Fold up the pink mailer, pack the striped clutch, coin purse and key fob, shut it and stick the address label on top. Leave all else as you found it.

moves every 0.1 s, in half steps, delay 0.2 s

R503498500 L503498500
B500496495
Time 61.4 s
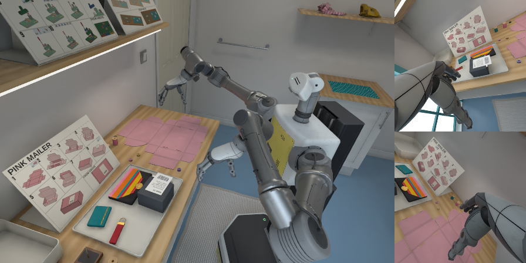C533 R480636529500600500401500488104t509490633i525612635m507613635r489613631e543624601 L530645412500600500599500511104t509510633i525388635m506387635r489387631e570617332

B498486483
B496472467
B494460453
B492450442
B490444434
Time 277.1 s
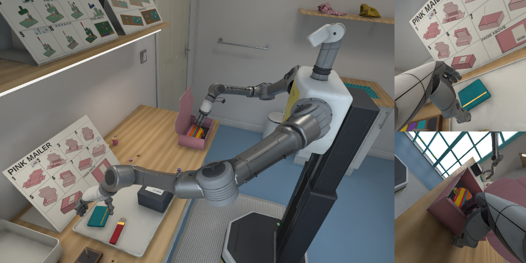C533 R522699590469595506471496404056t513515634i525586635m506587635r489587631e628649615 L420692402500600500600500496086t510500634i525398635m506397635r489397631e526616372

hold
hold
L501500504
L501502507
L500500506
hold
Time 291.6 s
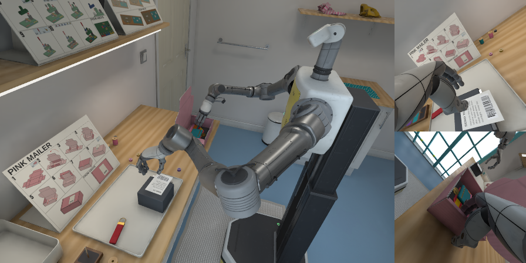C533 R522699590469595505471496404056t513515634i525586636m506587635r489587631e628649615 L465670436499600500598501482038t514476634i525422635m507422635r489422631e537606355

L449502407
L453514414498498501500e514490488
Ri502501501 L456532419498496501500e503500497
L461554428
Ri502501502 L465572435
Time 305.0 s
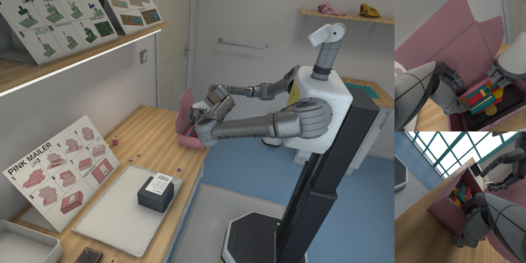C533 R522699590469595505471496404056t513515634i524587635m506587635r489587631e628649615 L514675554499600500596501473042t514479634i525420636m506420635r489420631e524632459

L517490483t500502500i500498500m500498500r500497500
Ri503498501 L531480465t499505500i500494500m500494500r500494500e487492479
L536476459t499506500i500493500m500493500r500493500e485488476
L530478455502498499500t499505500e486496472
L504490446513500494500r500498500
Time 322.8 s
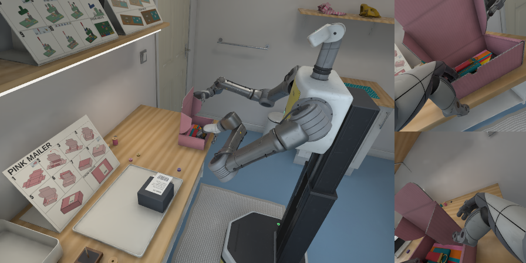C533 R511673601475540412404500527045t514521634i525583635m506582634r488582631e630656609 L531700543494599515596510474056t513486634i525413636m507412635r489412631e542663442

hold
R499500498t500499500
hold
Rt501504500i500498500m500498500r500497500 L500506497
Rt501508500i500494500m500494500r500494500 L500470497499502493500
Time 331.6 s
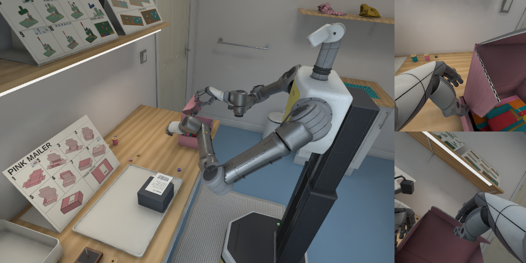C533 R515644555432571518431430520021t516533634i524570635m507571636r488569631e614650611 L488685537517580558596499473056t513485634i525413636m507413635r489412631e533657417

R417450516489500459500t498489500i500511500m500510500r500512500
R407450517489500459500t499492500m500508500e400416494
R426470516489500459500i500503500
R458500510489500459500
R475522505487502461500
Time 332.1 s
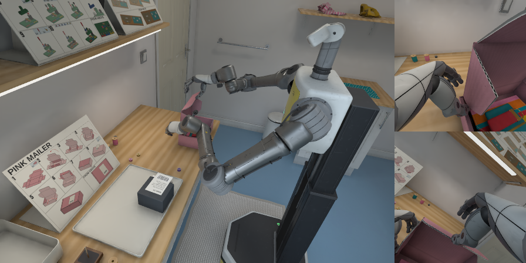C533 R501634558465593510410463524053t513517634i524586635m507585635r488586631e591632612 L488685537517580558596499473056t513486634i525413636m507413635r489412631e533657417

R480528504489502462500
R485520505493500474500 Lt500500501
R496508501
R502500499499500498500
hold
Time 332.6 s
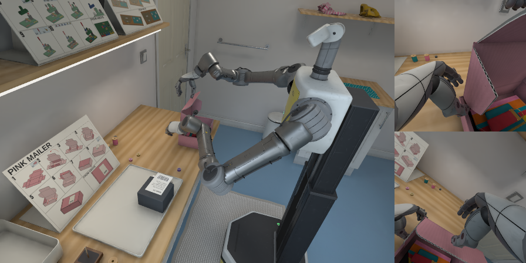C533 R495638560499600500404499527055t513515634i524586635m507587635r488587631e580624608 L488685537517580558596499473056t513486634i525413636m507413635r489412631e533657417

R500500500
hold
Lt500501500
hold
R500500500
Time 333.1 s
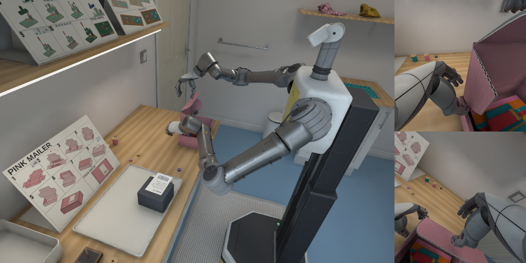C533 R495638560500600500404500526055t513515634i524586635m507587635r488587631e580624608 L488685537517580558596499473056t513485634i525413636m507413635r489412631e533657417

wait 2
R505506496
R510516494
R526522491
R541524489
R549524487
R551524485t500499500
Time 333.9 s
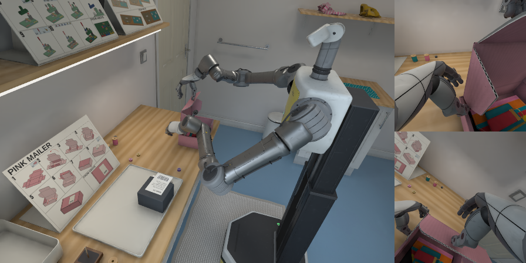C533 R497641559500600500404500526055t513515634i524586635m507587635r488587631e582627609 L488685537517580558596499473056t513485634i525413636m507413635r489412631e533657417

R548526485
R546530486
R545534488t500498500 Lt500500499
R541536489e526518506
R536540490t500497500
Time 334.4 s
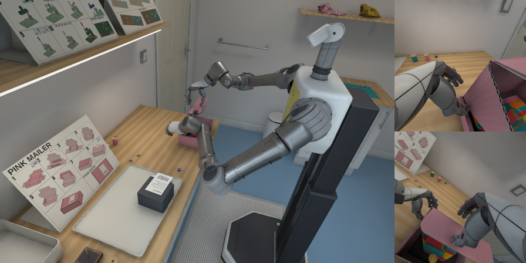C533 R510649555499600500404499527054t513516634i524586635m507587635r488587631e589633611 L488685537517580558596499473056t513485634i525413636m507413635r489412631e533657417

R533546490
R526548491503498503500i501500500 Lt500500501
R520550493503500510500
R513552497506500519500t501506500i500498500r500498500
R503554497505500525500t501512500i499495500m500497500r500495500
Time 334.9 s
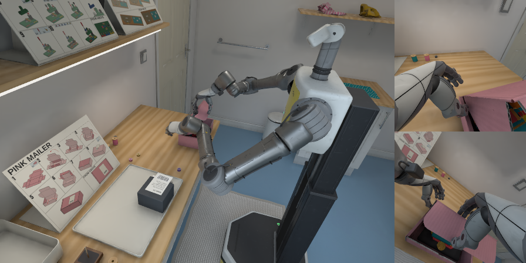C533 R520659553498600500403498526061t512510634i525587635m507588635r488587631e598640612 L488686537517580558596499473056t513485633i525413636m507413635r489412631e533658417

R494556500505500522500t501511500 Lt500501501
R490556501506500519500t501510500
R496548501506500519500t500508499r500499500
R506538498505500522500t500508500e544526493
R511532498505500522500t500506500i500499500
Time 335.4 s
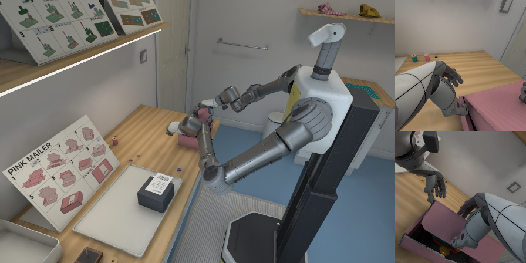C533 R520673553479598506406479526056t512513634i524585635m507586635r488583631e609650609 L488685537517580558596499473056t513485634i525413636m507413635r489412631e533657417

R511528498504500517500t500505500i501500500
R512524495503500510500t499504500m500501500
R512520495t499502500i500501500
R510516497498498491500t499502500r501500500
R509512498494498481500t500505499i500497500m500497499
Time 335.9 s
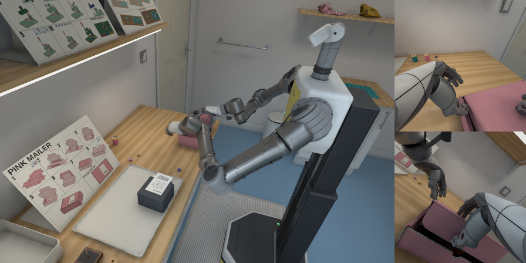C533 R522679552463593510411462525058t512513634i525586635m507587635r488583631e620656607 L488685537517580558596499473056t513485634i525413636m507413635r489412631e533657417

R503508497495500485500t500510499i500495500m500495499
Rt501508499r500499500
R502502499t500507500
Rt500506500m500495500
R502502499499500496500t500506500
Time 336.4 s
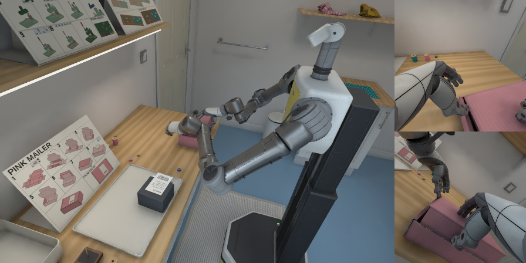C533 R524682552471595508408470525057t513515634i525587635m507590635r489584631e619656608 L488685537517580558596499473056t513486634i525413636m507413635r489412631e533657417

R498506501497500487500t500505500i500496500
R495510504493500477500t500503500i500497500m499496500
R498512504492502470500t500502500i500498500
R501516502491502465500t500501500i500499500e458476507
R501520502491500465500t500502500m500496500e460478506
R498512501494500471500e466482503 L502508499
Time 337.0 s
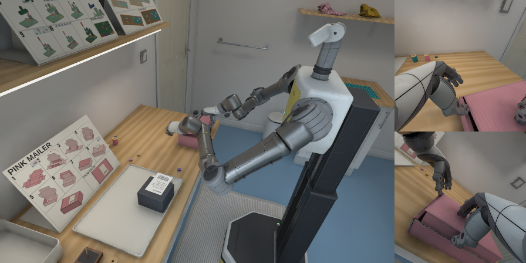C533 R525683552484599504405483526056t513515634i525586635m507589635r489583631e615654608 L488685537517580558596499473056t513485634i525413636m507413635r489412631e533657417

R500508500496500483500t500499500i500502500m500499500r500504500e479492500 L503482485496500501500
R502506499m500501500 L504456468490500501500
Ri500503500 L504444459480502499500e459446480
R503500500 L506452458472504495500t500499500e451430486
R498476507498490501500i500503501 L506460458468504493500
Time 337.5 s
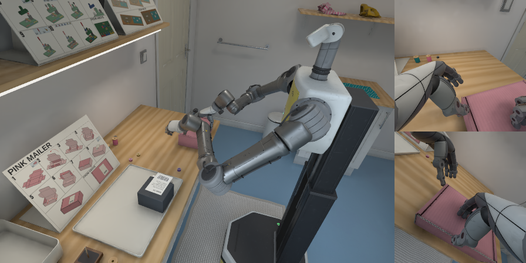C533 R525686552504600498404504526053t513516634i525585635m507586635r489586631e609650609 L488681533517582555596498473057t513486634i525413636m507413635r489412631e531655414

R496450517498480504500 L506460458467504492500
R494450529495466510500i500499500 L508458457467506492500
R493466538492452512500 L510460457467506492500
R492476543492446512500 L508460457467504492500
R488478544492446515500 L506464461468504493500
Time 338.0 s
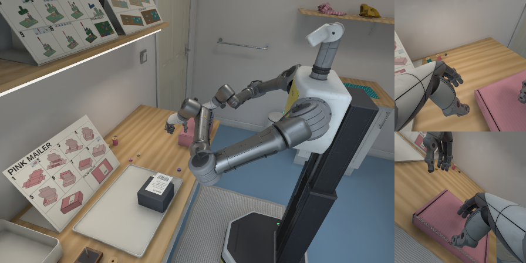C533 R524679555501600497401502512056t513515634i525588636m507587635r489587631e612643615 L489671521524592531595485473056t513485634i525413636m507413635r489412631e520638412

R487480546490446516500 L503476473479504494500
R487480546492446515500
R487478546492448515500
R487478546490448513500
R486478549490450513500e484450509
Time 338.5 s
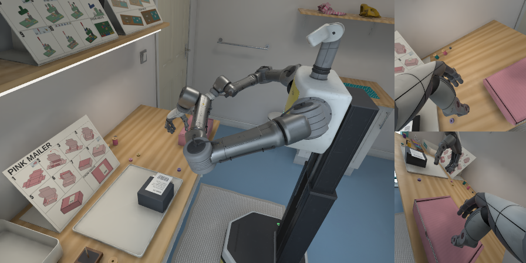C533 R520674567493599489409489461055t513515634i525587635m507587635r489587631e623621628 L491664513529595510593474475056t513485634i525413636m507413635r489412631e515627413

R487476546492450515500e479498497
R488478542490448513500e470528489
R486476541492446512500e454536484
R486478541492444512500e439538478
R486480539492448512500e431532475
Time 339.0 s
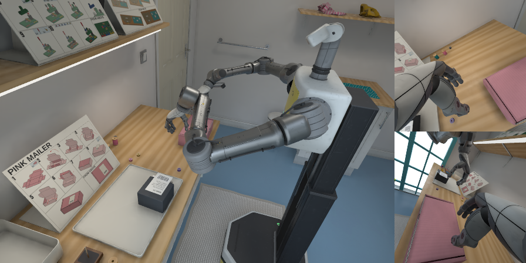C533 R517668580488596477439474425055t513515634i525587635m507587635r489587631e620611630 L491664513529595510593474474056t513485634i525413636m507413635r489412631e514627414

R491486523494466508500
hold
L505498496
R503498497502500499500
hold
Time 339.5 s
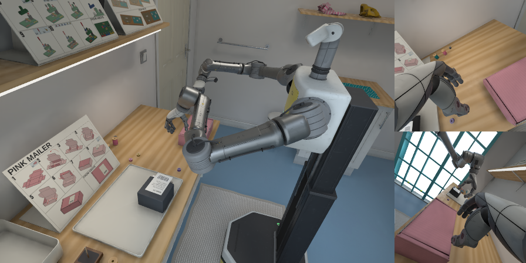C533 R513664588489594467472465411055t513515634i525587635m507587635r489587631e610617626 L491664513529595510593474474056t513485634i525413636m507413635r489412631e514627413

R502500499
hold
R505500496 L500498497
L502498496
hold
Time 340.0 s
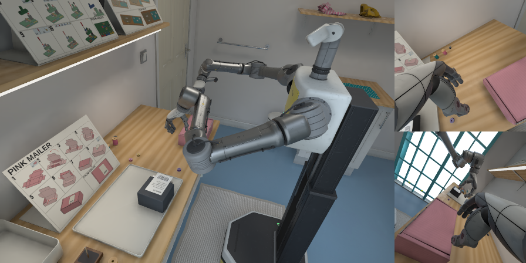C533 R514664588490594467472465411055t513515634i525587635m507587635r489587631e609617626 L491664513529595510593474475056t513485634i525413636m507413635r489412631e515627413

hold
R500498497
Lt500501500i500499500
Lt499505500i500493501m500497500r500506499
Lt498514501i500486502m500489501r499524489
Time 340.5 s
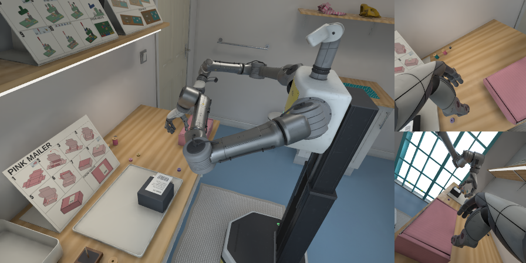C533 R514664588490594467472465411055t513515634i525587635m507587635r489587631e609617626 L491664513529595510593474475056t513485634i525413636m507413635r489412631e515627413

Lt497519500i501479500m500480501r499539469
Lt497518498i500486498m500479499r500534451
Lt498511498i500490498r501518455
Lm500494499
hold
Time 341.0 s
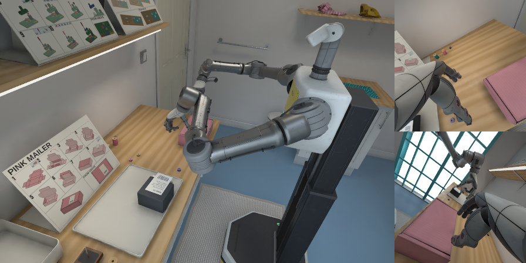C533 R514664588490594467472465411055t513515634i525587635m507587635r489587631e609617626 L491664513529595510593474474099t509507634i525393636m507391636r488455588e515627413

Lr500500497
R511512504 L499500490494508500500t500497501i500501500m500504500
R528540518 L496504474482526500500t501493501i500505500m500507500
R532548522 L493508461473540499500t501491501i500507500m500510500
R520528511500498500500 L491508455476546497500t502490500i501505499m500511500
